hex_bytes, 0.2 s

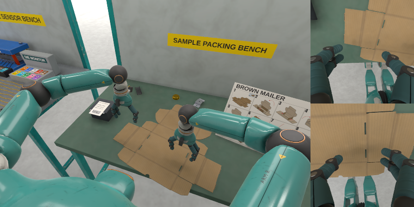R 113 662 434, 0 100 -1, 86 -1 -51, 81, tips 0 -51 145, 12 47 146, -12 47 146. L -149 577 574, 0 100 0, 91 0 -42, 82, tips 0 51 146, 12 -48 147, -12 -48 147. Base. Camera 752, -1 65 76, 100 1 0

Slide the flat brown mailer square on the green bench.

80080285A8008008006238007C98008008007FF8008007FF80F8E692B7F18128517228007AF800800878800800878800800800800
